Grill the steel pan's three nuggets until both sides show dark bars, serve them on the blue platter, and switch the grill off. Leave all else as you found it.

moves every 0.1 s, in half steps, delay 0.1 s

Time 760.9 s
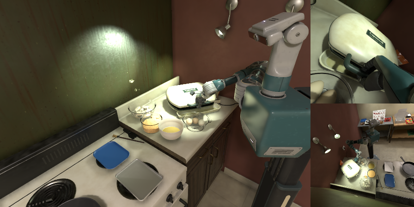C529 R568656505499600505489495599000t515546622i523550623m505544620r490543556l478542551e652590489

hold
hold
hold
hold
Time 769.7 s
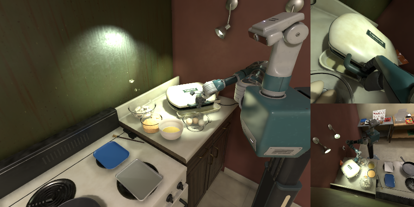C529 R568656505499600505489495599000t515546622i523550623m505544620r490543556l478542551e652590489

hold
hold
hold
hold
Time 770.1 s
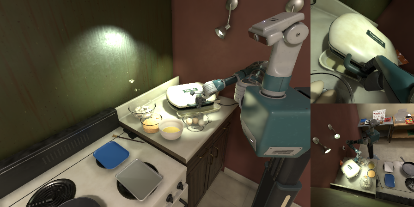C529 R568656505499600505489495599000t515546622i523550623m505544620r490543556l478542551e652590489

hold
hold
hold
hold
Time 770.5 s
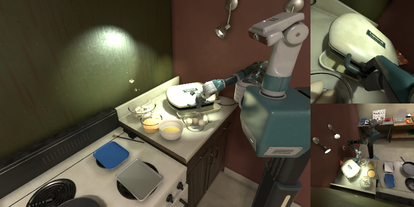C529 R568656505499600505489495599000t515546622i523550623m505544620r490543556l478542551e652590489

hold
hold
hold
hold
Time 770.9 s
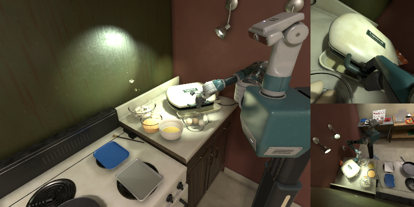C529 R568656505499600505489495599000t515546622i523550623m505544620r490543556l478542551e652590489

hold
hold
hold
hold
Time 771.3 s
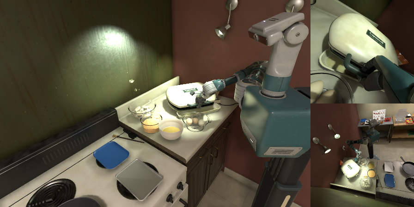C529 R568656505499600505489495599000t515546622i523550623m505544620r490543556l478542551e652590489

hold
hold
hold
hold
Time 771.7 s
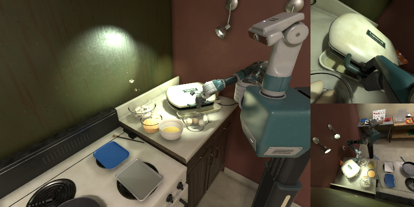C529 R568656505499600505489495599000t515546622i523550623m505544620r490543556l478542551e652590489

hold
hold
hold
hold
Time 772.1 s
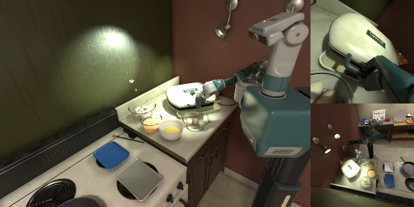C529 R568656505499600505489495599000t515546622i523550623m505544620r490543556l478542551e652590489

hold
hold
hold
hold
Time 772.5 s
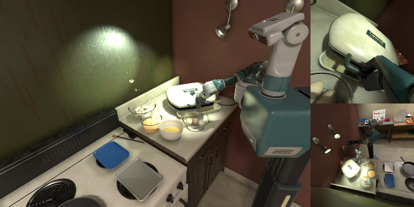C529 R568656505499600505489495599000t515546622i523550623m505544620r490543556l478542551e652590489

hold
hold
hold
hold
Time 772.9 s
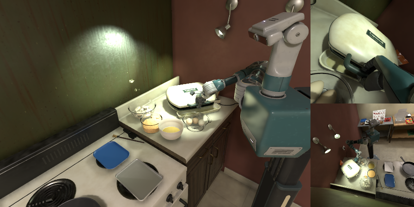C529 R568656505499600505489495599000t515546622i523550623m505544620r490543556l478542551e652590489

hold
hold
hold
hold
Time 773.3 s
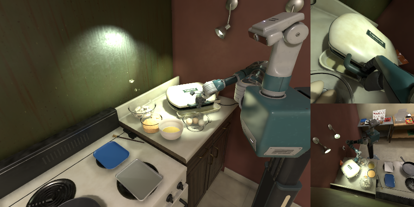C529 R568656505499600505489495599000t515546622i523550623m505544620r490543556l478542551e652590489

hold
hold
hold
hold
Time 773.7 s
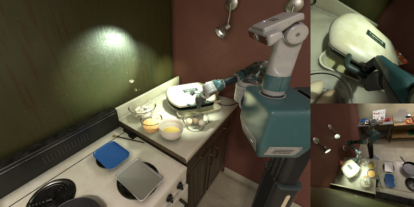C529 R568656505499600505489495599000t515546622i523550623m505544620r490543556l478542551e652590489

hold
hold
hold
hold
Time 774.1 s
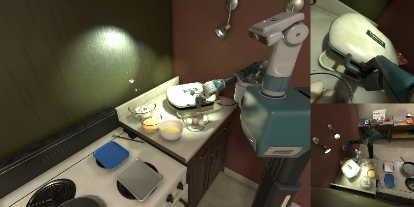C529 R568656505499600505489495599000t515546622i523550623m505544620r490543556l478542551e652590489

hold
hold
hold
hold
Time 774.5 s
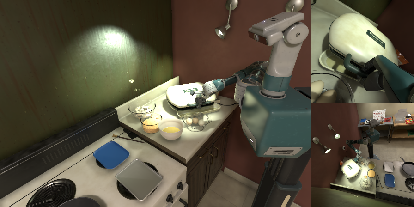C529 R568656505499600505489495599000t515546622i523550623m505544620r490543556l478542551e652590489

hold
hold
hold
hold
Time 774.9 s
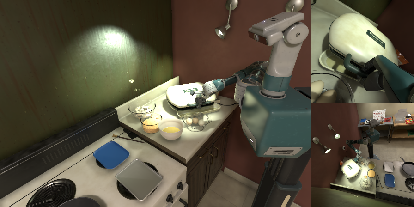C529 R568656505499600505489495599000t515546622i523550623m505544620r490543556l478542551e652590489

hold
hold
hold
hold
